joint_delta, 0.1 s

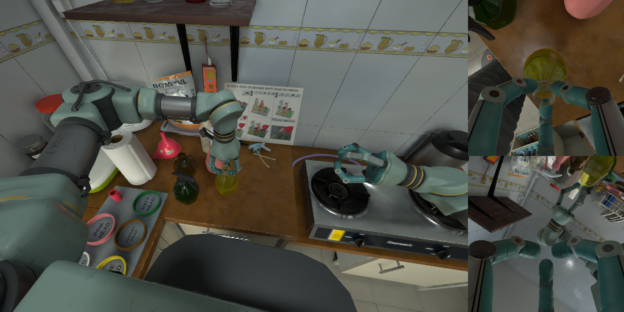R joints 26 58 -29 100 -49 64 -12, 472 -203 301, 20 98 0, -98 20 -2, 16, tips 0 -16 132, 14 8 132, -14 8 133. L joints 88 31 -94 110 -126 103 49, 456 112 185, 0 0 -100, 100 4 0, 21, tips 0 17 146, 18 -10 146, -15 -9 146. Torso joints 499. Base. Head 11 49. Camera 103 14 672, 64 13 -75, 19 -98 0

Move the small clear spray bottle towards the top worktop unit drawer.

R500500500501500500500501t500500500i500500500m499500500 L449478483453466456502485t500487493i480511489m519508490 B500500500
